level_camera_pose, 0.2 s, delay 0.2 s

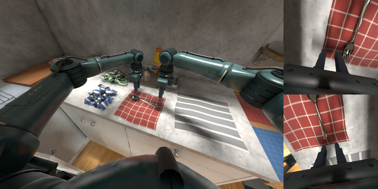R 110 356 399, 0 100 0, 38 0 92, 25. L -31 390 500, -1 100 1, -37 1 -93, 25. Base. Head 12 42. Camera 1356, 0 67 74, 100 0 0
R528589350500600500538500592025 L492597375499600501463501407025 B500500500 E500500

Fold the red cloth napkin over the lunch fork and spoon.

R529598360500600501538499592025 L491600378499600501463501407025 E501500
